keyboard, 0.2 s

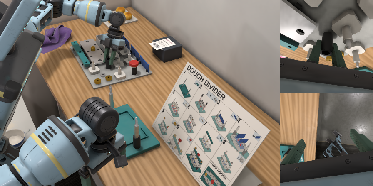R -97 731 593, 0 100 0, -65 0 -76, 110. L -162 918 1445, -25 91 -34, 81 0 -59, 25. Base. Camera 1789, -1 61 79, 100 1 0

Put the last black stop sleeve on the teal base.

L> d1 r19 s9 e1 x25
